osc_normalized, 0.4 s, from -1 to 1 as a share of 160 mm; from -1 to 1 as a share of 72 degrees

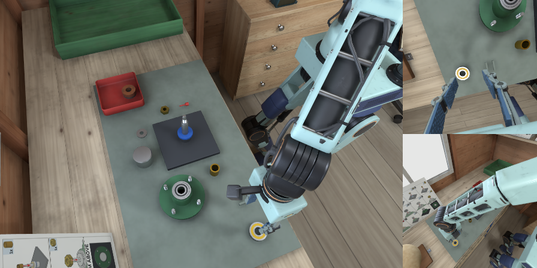R 448 320 121, 0 0 -100, 0 -100 0, 62. Base. Camera 651 424 748, -21 -48 -85, -93 35 3

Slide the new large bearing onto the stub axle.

[-0.034, 0.137, -0.249, 0.000, 0.000, 0.000, 0.10, 0.000, 0.000, 0.000]
